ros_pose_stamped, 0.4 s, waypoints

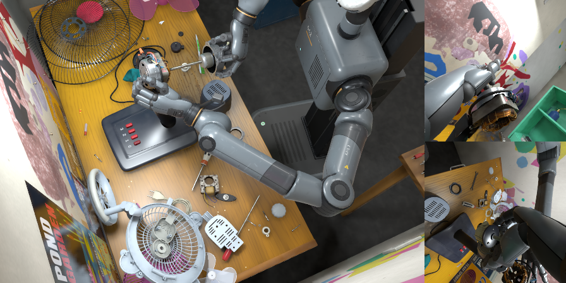R 448 -1 351, 74 -12 -67, -16 93 -34, 73, tips 16 1 124, 27 89 125, 6 92 124, -14 43 57. L 636 57 415, 22 -97 2, -94 -22 -26, 0, tips 67 -95 79, 27 -81 105, 6 -84 111, -16 -79 106. Base. Camera 646 655 1384, -12 -36 -93, -98 22 4
right_pose: {position: {x: 0.4478, y: -0.0005, z: 0.3507}, orientation: {x: -0.140, y: 0.902, z: -0.127, w: 0.388}}
right_gripper: {position: 0.0728}
right_thumb: {thumb_x: 0.0164, thumb_y: 0.0011, thumb_z: 0.1245}
right_index: {index_x: 0.0274, index_y: 0.0891, index_z: 0.1249}
right_middle: {middle_x: 0.0056, middle_y: 0.0917, middle_z: 0.1244}
right_ring: {ring_x: -0.0135, ring_y: 0.0427, ring_z: 0.0565}
left_pose: {position: {x: 0.6359, y: 0.0574, z: 0.4147}, orientation: {x: 0.485, y: -0.506, z: 0.612, w: 0.367}}
left_gripper: {position: 0.0000}
left_thumb: {thumb_x: 0.0669, thumb_y: -0.0947, thumb_z: 0.0793}
left_index: {index_x: 0.0273, index_y: -0.0811, index_z: 0.1046}
left_middle: {middle_x: 0.0056, middle_y: -0.0843, middle_z: 0.1110}
left_ring: {ring_x: -0.0158, ring_y: -0.0788, ring_z: 0.1058}
base: {forward: 0.0000, left: 0.0000, turn_left: 0.000}

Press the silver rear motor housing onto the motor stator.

right_pose: {position: {x: 0.4810, y: 0.0061, z: 0.3613}, orientation: {x: -0.150, y: 0.891, z: -0.126, w: 0.410}}
right_gripper: {position: 0.0578}
right_thumb: {thumb_x: 0.0203, thumb_y: 0.0521, thumb_z: 0.1155}
right_index: {index_x: 0.0255, index_y: 0.0615, index_z: 0.1218}
right_middle: {middle_x: 0.0056, middle_y: 0.0636, middle_z: 0.1193}
right_ring: {ring_x: -0.0135, ring_y: 0.0428, ring_z: 0.0565}
left_pose: {position: {x: 0.6356, y: 0.0571, z: 0.4149}, orientation: {x: 0.485, y: -0.506, z: 0.612, w: 0.367}}
left_thumb: {thumb_x: 0.0667, thumb_y: -0.0952, thumb_z: 0.0791}
left_index: {index_x: 0.0272, index_y: -0.0804, index_z: 0.1044}
left_middle: {middle_x: 0.0056, middle_y: -0.0844, middle_z: 0.1111}
left_ring: {ring_x: -0.0156, ring_y: -0.0783, ring_z: 0.1059}
base: {forward: -0.0001, left: 0.0000, turn_left: 0.000}
